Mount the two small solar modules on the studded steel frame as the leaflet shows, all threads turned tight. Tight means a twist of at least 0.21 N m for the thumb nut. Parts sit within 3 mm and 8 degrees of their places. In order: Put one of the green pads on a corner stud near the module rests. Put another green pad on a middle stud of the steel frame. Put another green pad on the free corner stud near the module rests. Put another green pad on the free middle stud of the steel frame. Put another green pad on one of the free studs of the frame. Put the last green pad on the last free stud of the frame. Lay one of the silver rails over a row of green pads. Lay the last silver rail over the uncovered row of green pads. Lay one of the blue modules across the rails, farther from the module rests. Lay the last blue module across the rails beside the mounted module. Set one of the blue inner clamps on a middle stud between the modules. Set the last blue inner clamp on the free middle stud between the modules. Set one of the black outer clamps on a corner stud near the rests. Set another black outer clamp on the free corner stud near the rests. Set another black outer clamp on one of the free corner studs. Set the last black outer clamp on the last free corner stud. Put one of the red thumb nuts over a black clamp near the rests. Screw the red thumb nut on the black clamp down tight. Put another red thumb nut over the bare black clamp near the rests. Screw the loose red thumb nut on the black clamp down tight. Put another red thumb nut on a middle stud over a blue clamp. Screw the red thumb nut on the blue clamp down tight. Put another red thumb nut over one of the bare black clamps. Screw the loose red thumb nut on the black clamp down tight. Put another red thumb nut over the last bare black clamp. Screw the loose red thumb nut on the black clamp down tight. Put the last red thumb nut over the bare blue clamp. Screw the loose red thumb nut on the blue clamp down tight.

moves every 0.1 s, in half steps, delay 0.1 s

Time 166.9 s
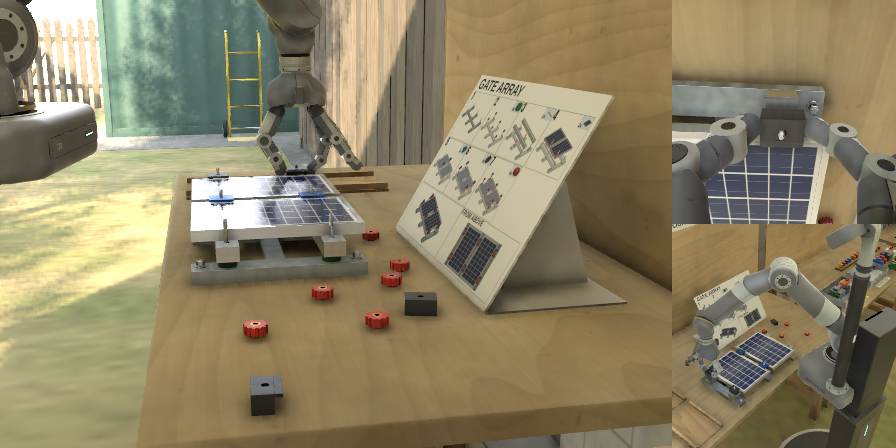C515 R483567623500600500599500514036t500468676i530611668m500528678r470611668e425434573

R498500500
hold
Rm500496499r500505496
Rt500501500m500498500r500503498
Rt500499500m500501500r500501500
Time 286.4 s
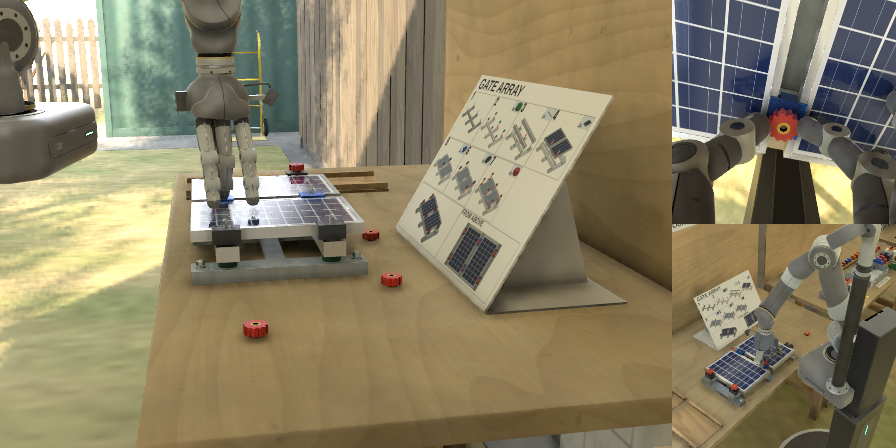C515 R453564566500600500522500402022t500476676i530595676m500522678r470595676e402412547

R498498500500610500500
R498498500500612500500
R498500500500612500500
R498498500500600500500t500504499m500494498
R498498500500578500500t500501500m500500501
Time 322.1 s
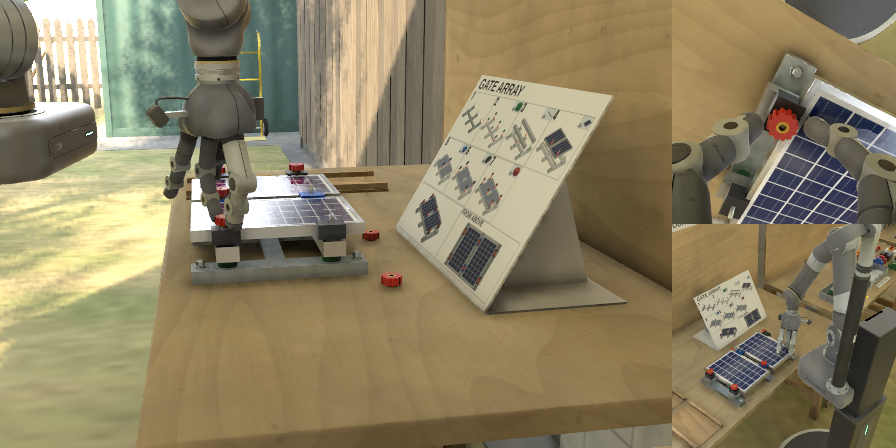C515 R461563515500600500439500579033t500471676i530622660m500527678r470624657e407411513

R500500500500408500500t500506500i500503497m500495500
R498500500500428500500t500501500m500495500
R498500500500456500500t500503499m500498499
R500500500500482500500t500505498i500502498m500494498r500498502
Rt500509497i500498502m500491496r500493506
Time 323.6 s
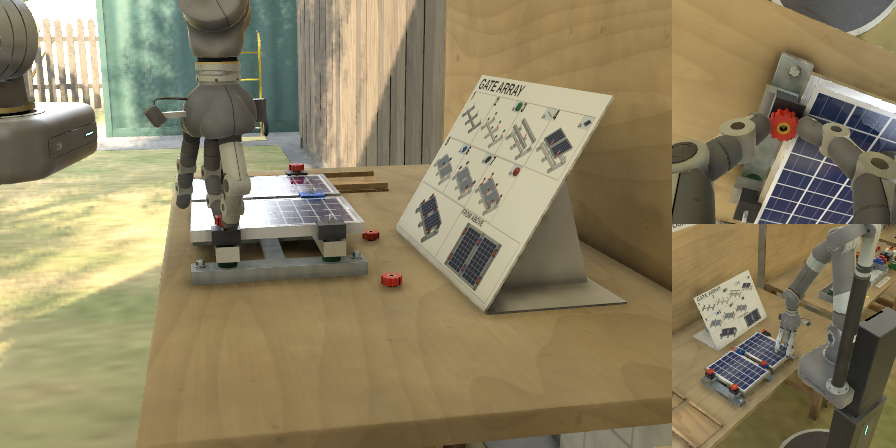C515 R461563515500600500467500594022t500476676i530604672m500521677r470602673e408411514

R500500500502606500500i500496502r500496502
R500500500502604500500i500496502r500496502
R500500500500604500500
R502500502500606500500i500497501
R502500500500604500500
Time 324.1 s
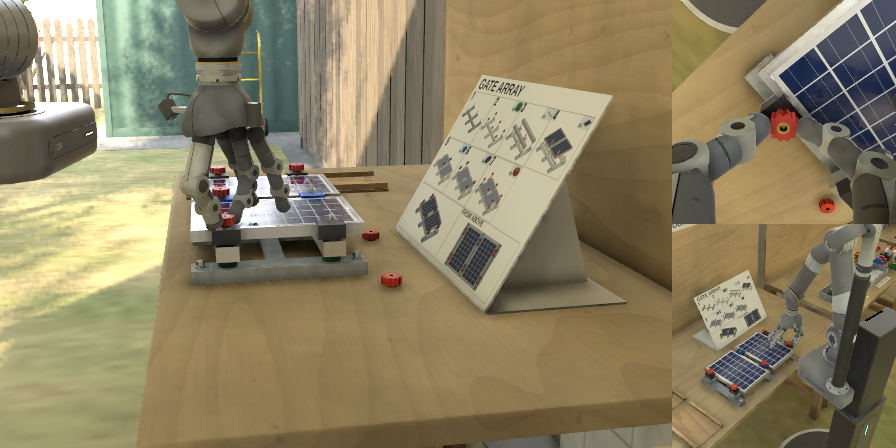C515 R461563515500600500563500578022t500476676i530599675m500521677r470596676e408411517

R500500500500604500500i500497501r500499500
R500500500500604500500
R500500500500604500500
R500500500500604500500
R500500500500604500500
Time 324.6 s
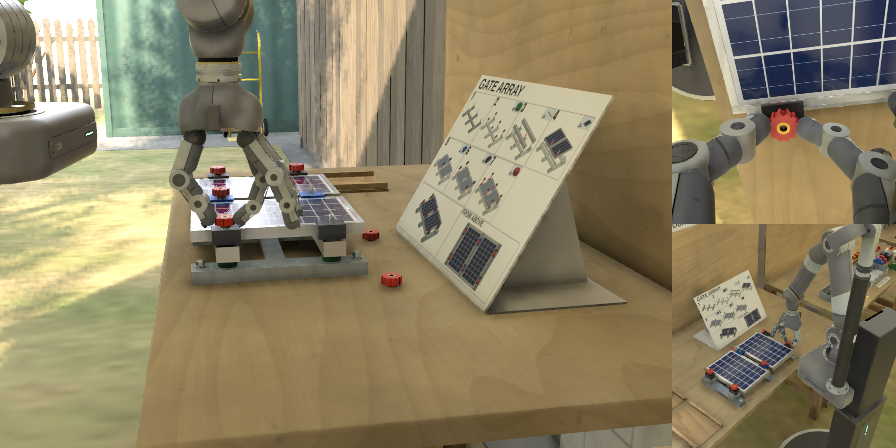C515 R461563515500600500599500488022t500476676i530596676m500521678r470595676e409411520

R500500500500604500500
R500500500500606500500
R500500500500606500500
R500500500500604500500
R500500500500604500500
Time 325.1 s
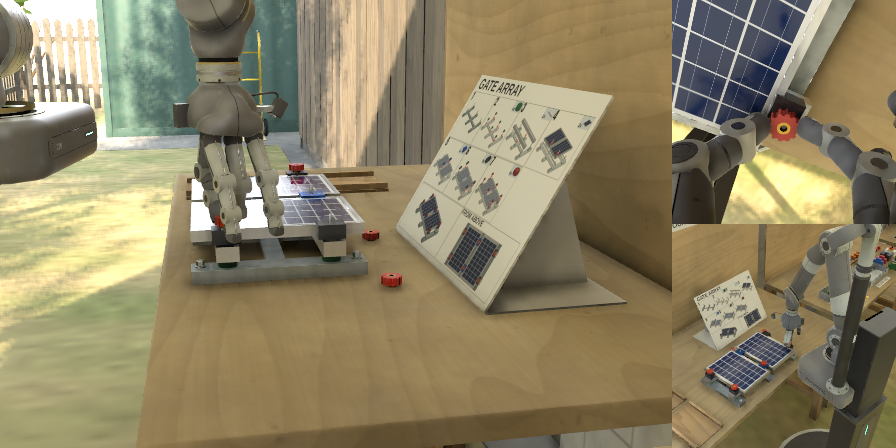C515 R461563515500600500542500409022t500476676i530596676m500521678r470595676e409411523

R500500500500604498500
R500500500500604500500
R498498500500604500500
R500500500500604500500
R500500500500604500500
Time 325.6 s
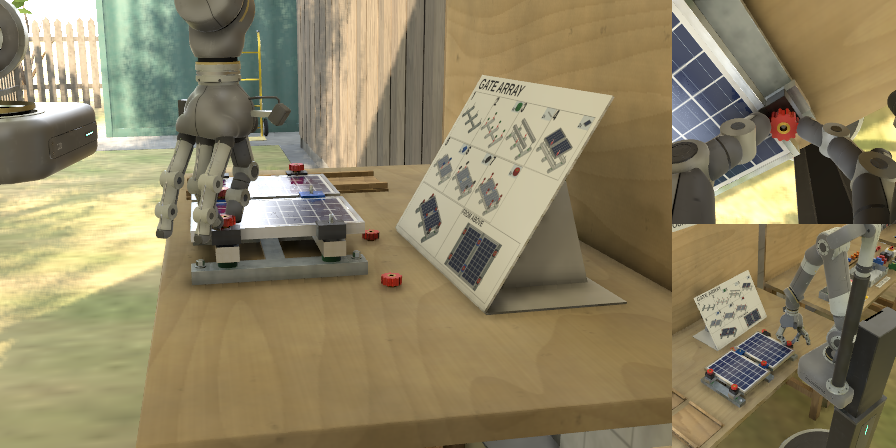C515 R461563515500600500446500416022t500476676i530596676m500521678r470595676e409411527

R500498500500606500500
R498498500500606500500
R498500502500600500500t500506498m500492497
R500498502500584500500t500502499m500497499
R500496500500560500500t500499500m500501500
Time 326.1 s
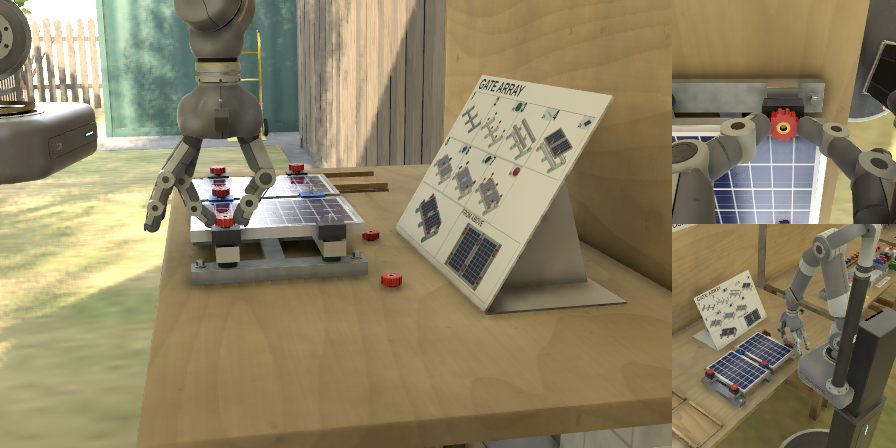C515 R461563515500600500400500499022t500476676i530596676m500521678r470595676e409411531

R498498500500510500500t500498500m500502500
R498498500500458500500t500497500m500503500
R500498500500422500500t500496500m500504500
R500500500500404500500t500496500i500514492m500505500r500514492
R500500498500396500500i500517491r500517491
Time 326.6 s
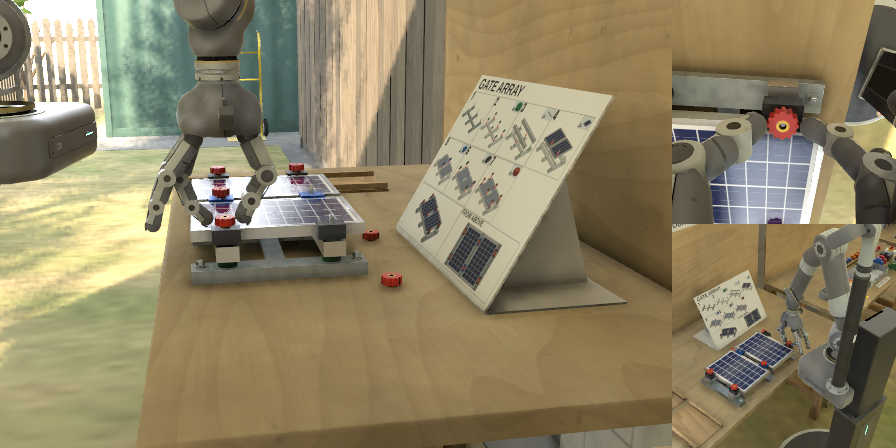C515 R461563515500600500403500474030t500472676i530596676m500526678r470595676e409411531

R500500498500396500500i500516490r500517490
R502500500500396500500i500515490r500514490
R502500500500394500500i500512490r500513490
R500500500500394500500i500509493
R500500500500396500500r500506495
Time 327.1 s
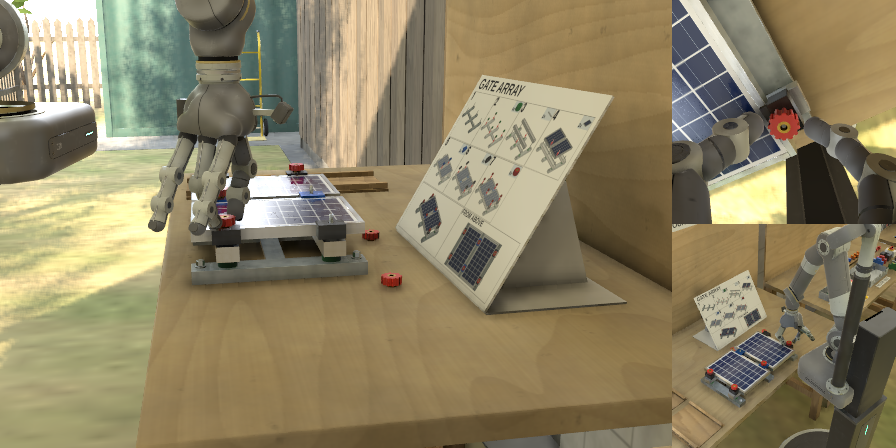C515 R461563515500600500471500404035t500470676i530621660m500528678r470621660e409411527

R500500500500396500500i500505496
R502500500500396500500i500502498
R500500500500398500500
R500498500500396500500i500502498
R500498500500396500500
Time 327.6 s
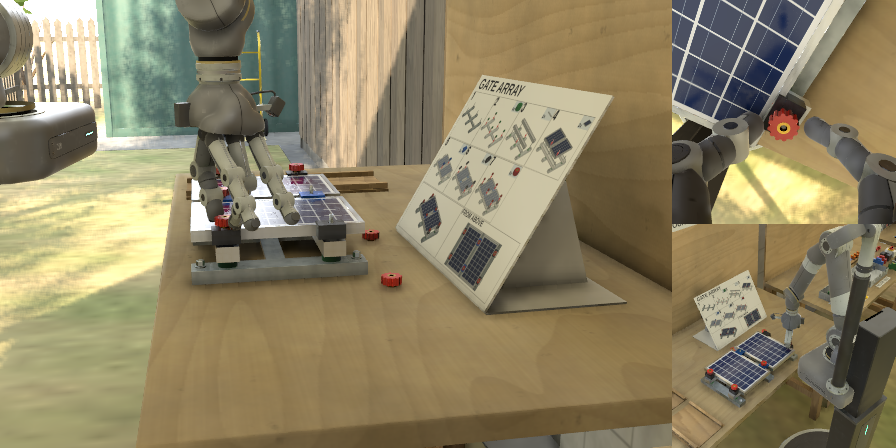C515 R461563515500600500566499424035t500470676i530622659m500528678r470624657e408411523

R500500500500398500500
R500500500500400500500
R500500500500400502500
R500500500500400502500
R500500500500402500500
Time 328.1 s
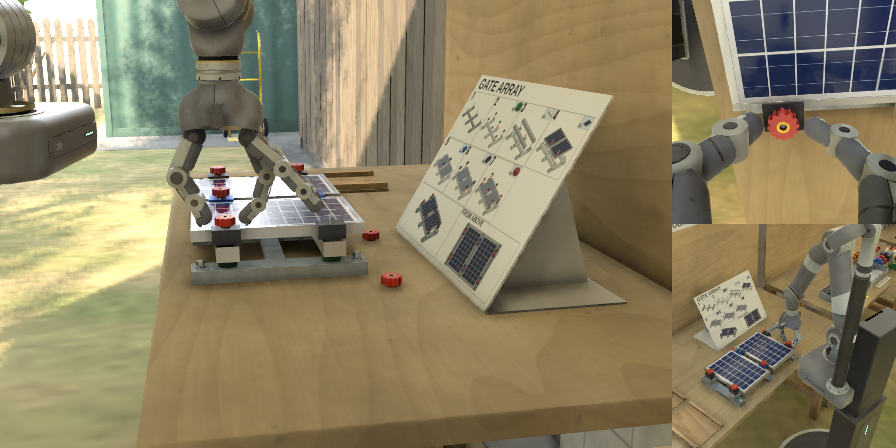C515 R461563515500600500599500513035t500470676i530622659m500528678r470624657e408410520

R500500500500402500500
R500500502500400500500
R500500500500400500500
R498500500500402500500
R498500500500400500500
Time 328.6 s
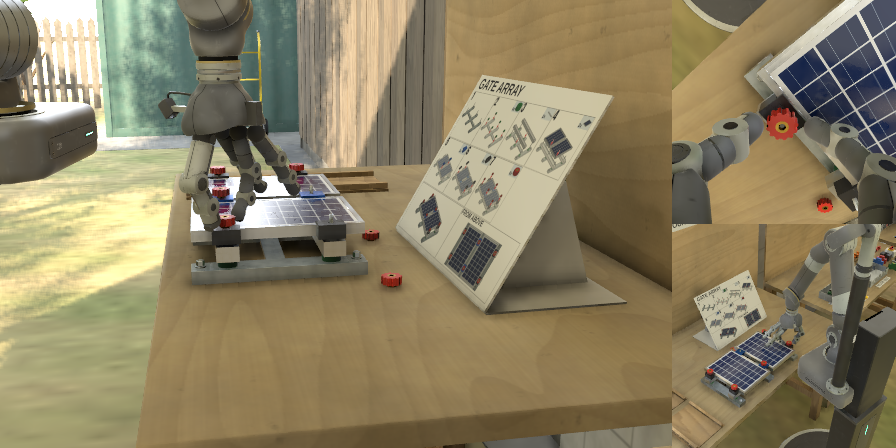C515 R461563515500600500545500589035t500470676i530622659m500528678r470624657e408410517

R500500500500400500500
R500500500500400500500
R500500500500398500500
R498500500500396500500t500505500i500502498m500495500
R500500498498396500500m500490500
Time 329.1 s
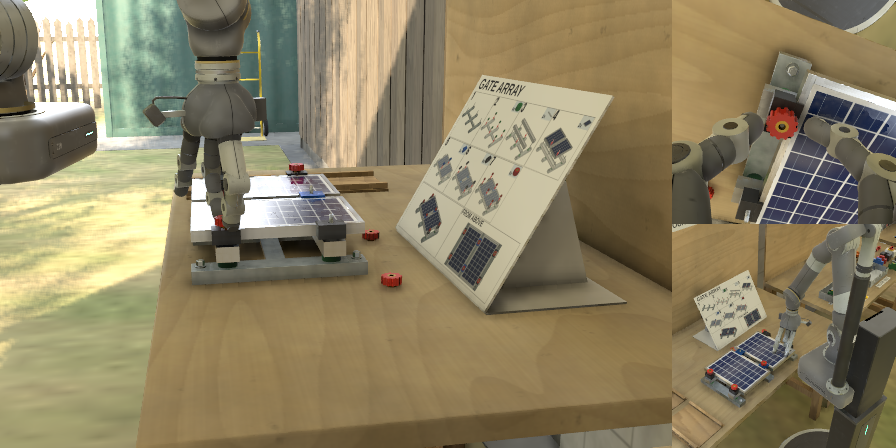C515 R461563515500600500451500587035t500470676i530622659m500528678r470624657e407411514

R500500500498400500500t500505500m500495500
R500500500500414500500t500505500i500503497m500495500
R498500500500434500500t500501500m500499500
R500500500500464500500t500503499i500502498m500494498r500499501
R500500500500488500500t500506498i500499501m500490497r500495505
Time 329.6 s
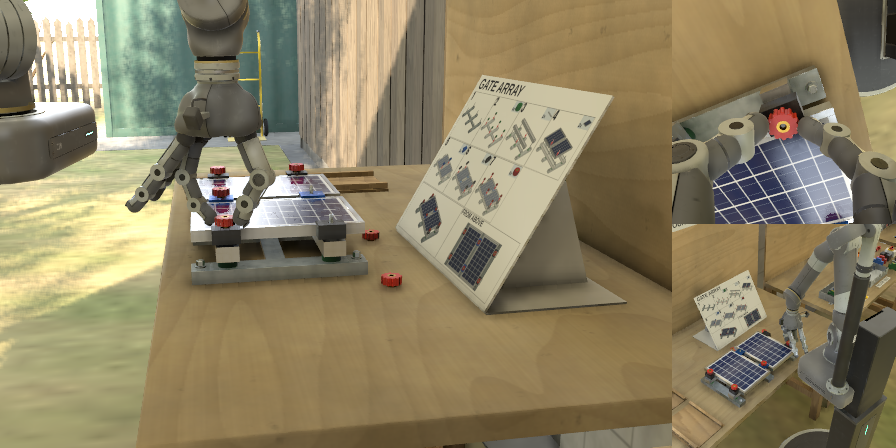C515 R461563515501600500403501526025t500474676i530621660m500522678r470624657e407411511

Rt500508497i500495504m500487495r500493506
Ri500493506m500488496r500493506
R500500500500504500500t500508497i500492506m500488496r500492506
R500500500500524500500i500493505r500492506
R500502500500548500500i500495503r500492506
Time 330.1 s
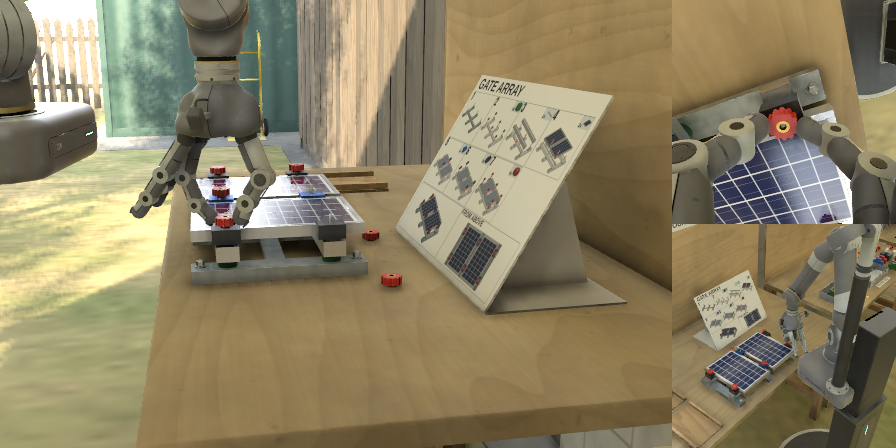C515 R461563515501600500404501527022t500475676i530611668m500521678r470615665e407411511

R500502500500574500500r500492505
R500500500500594500500i500501499r500492505
R500500500500600500500
R500500500502602500500r500494503
R500500500502602500500
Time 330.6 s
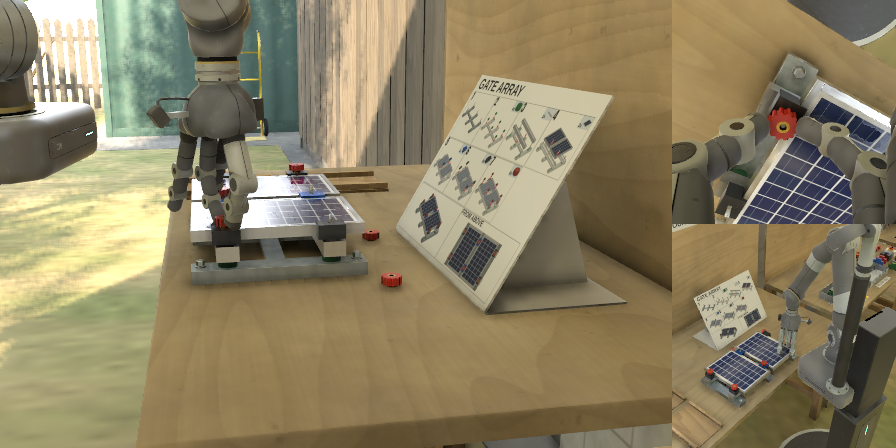C515 R461563515501600500453500588022t500475675i530603674m500521678r470604672e408411514

R500500500500604500500r500496502
R500500502500604500500r500496502
R500500500500602500500
R500500500500602500500
R500500500500602500500r500497501
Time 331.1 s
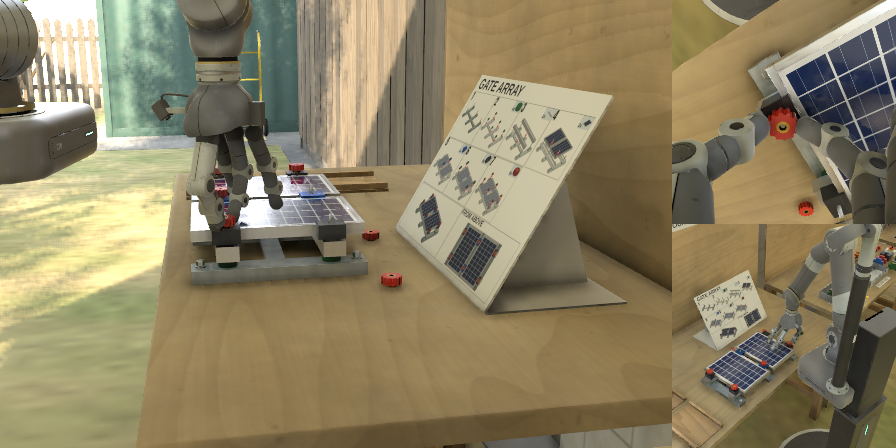C515 R461563515500600500549500587022t500475675i530603674m500520678r470598675e408411517

R500500500500602500500
R500500500502604500500
R500500500502604500500
R500500500500602500500
R500500500500602500500
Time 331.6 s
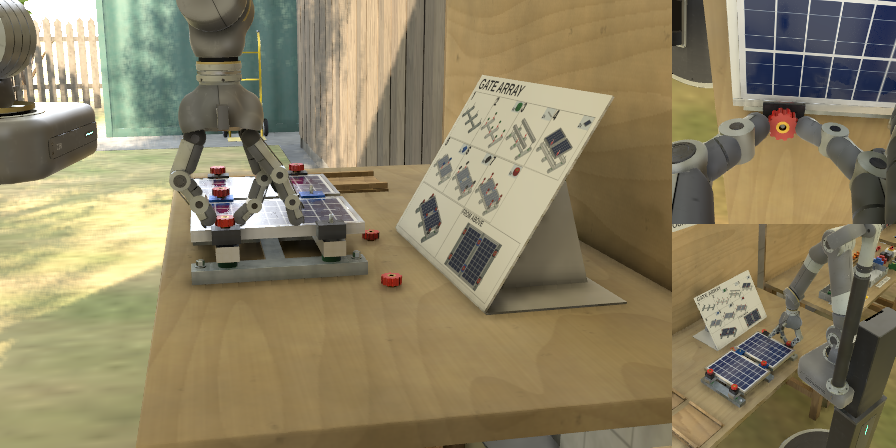C515 R461563515500600500600500507022t500475675i530603674m500520678r470595676e408411520

R500500500500604500500
R498500500500604500500
R498500500500602500500
R498500500500602500500
R500500500500602500500
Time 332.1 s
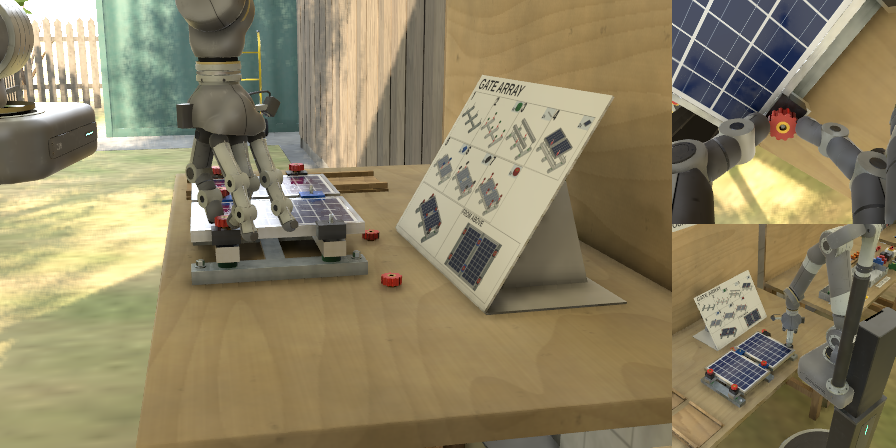C515 R461563515500600500560500420022t500475675i530603674m500520678r470595676e409411523

R500500500500602500500
R498500502500604500500
R498500502500602500500
R500500500500602500500
R500500502500602500500
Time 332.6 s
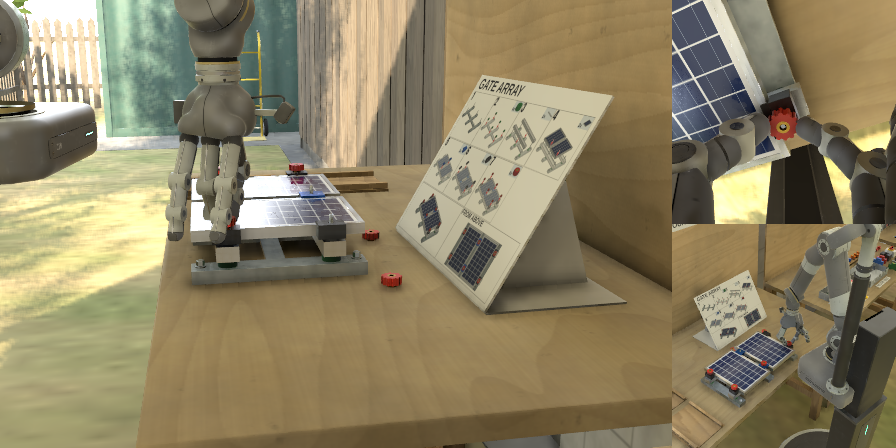C515 R461563515500600500465500406022t500475675i530603674m500520678r470595676e409411526

R500500502500602500500
R500500502500604500500t500507498
R500498502500592500500t500503499i500503499m500494498
R500498500500572500500t500499500i500501500m500501500
R500498500500530500500t500498500m500502500
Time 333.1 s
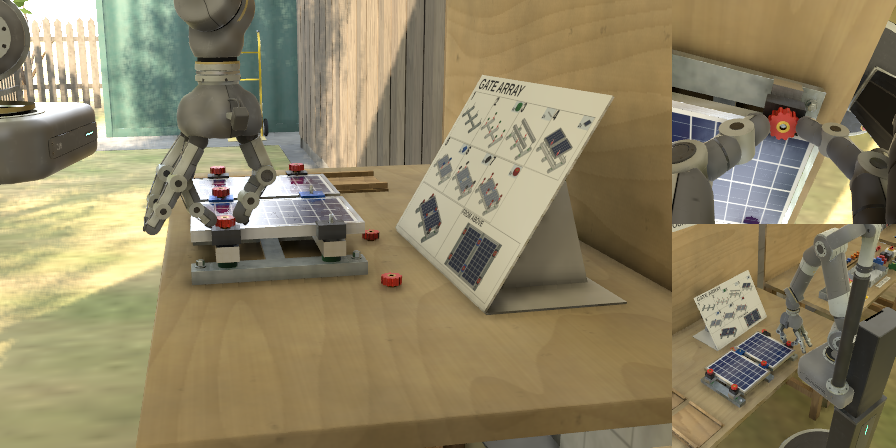C515 R461563515500600500404500472022t500475675i530604673m500521678r470595676e409411530

R500498500498478500500t500497500i500498501m500503500
R500498500500434500500t500496500m500503500
R500500500500408500500t500496500i500507495m500505500r500510495
R500500498500398500500i500515490r500519490
R500500498500396500500i500514490m500503500r500520488
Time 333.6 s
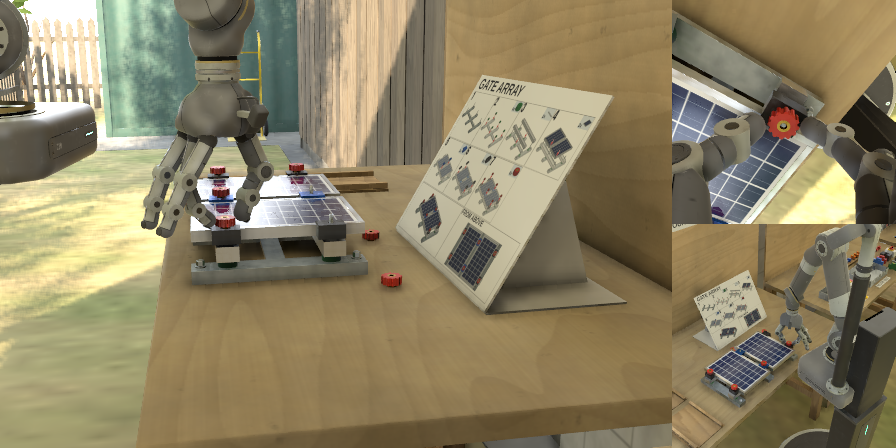C515 R461563515500600500426500433032t500471676i530606671m500526678r470600674e409411529

R500500500500398500500i500512491r500514490
R500500500500398500500m500501500r500510492
R502500500500398500500r500512490
R502500500500398500500i500505496r500510492
R500500500500400500500i500505496
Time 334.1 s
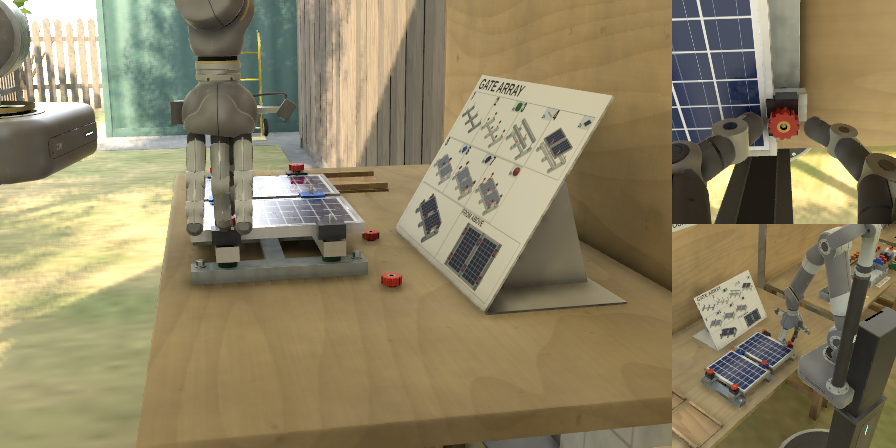C515 R461563515500600500516500401035t500470676i530619662m500528678r470622659e408411525

R500500500500400500500i500505496
R500500500500398500500
R500498500500398500500
R500498500500400502500
R500500500500400502500
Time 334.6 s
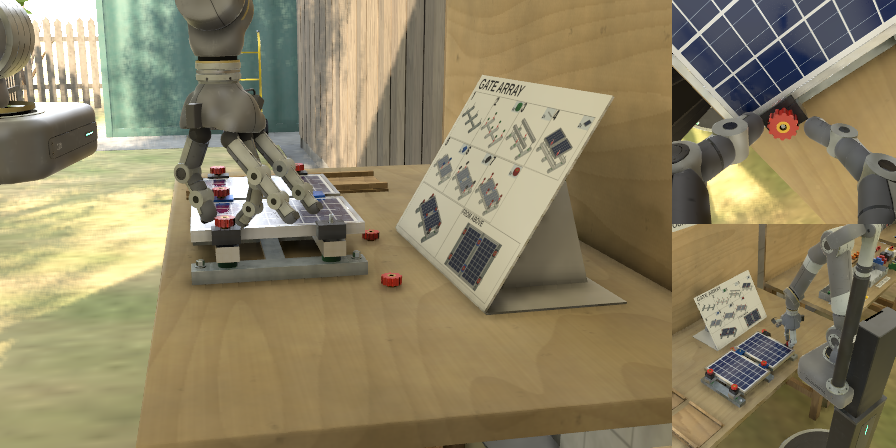C515 R461563515500600500591499459035t500470676i530624657m500528678r470625657e408410522

R500502500500398500500
R500500500500398500500t500506500m500495500
R500500502500400500500t500510500
R500500500500404500500t500504500m500495500
R500500500500420500500t500499500m500495500
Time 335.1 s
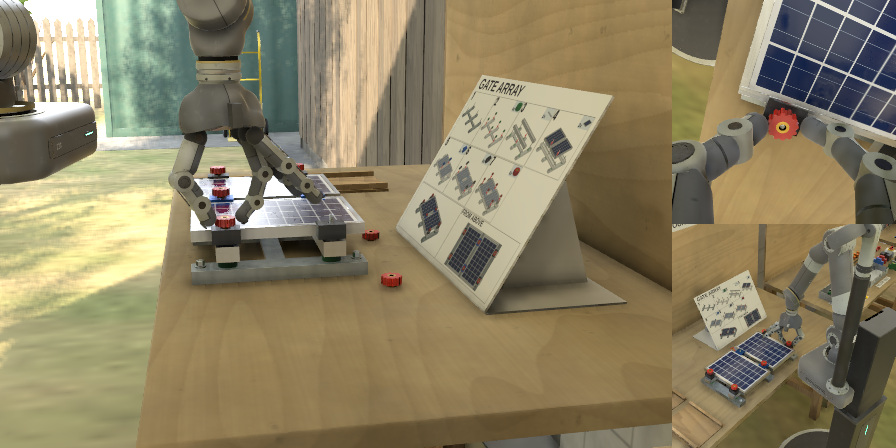C515 R461563515500600500585500553026t500475676i530625657m500524678r470625657e408411519

R502500500500440500500m500495500
R500502500500468500500t500504499i500499501m500496498r500499501
Rt500508498i500495504m500493497r500495504
Rt500510498i500493506m500490496r500493506
Rt500508498i500493506r500493506
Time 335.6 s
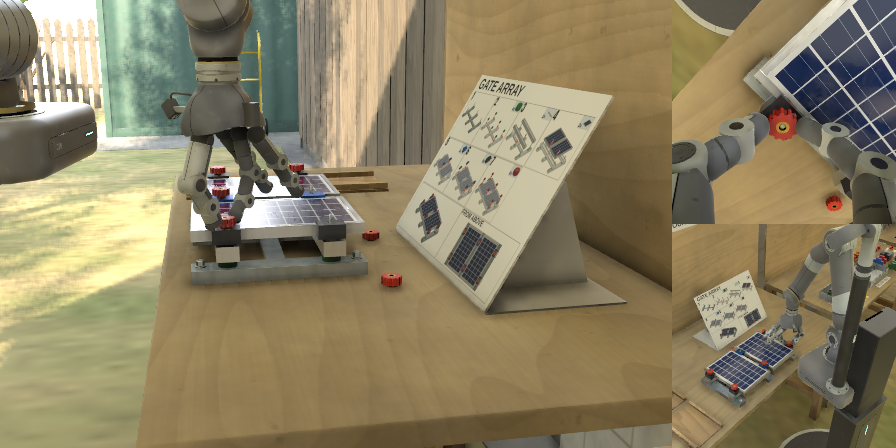C515 R461563515500600500560500580022t500476675i530622660m500521677r470622660e408411517

R500500500500506500500t500510497i500492506m500485495r500492506
R500500500500528500500t500518493i500492506m500473488r500492506
R500502500500554500500t500525489i500492506m500463481r500492506
R500502500500578500500t500525489i500492505r500492505
R500500500500594500500t500525489i500493504m500463481r500494504
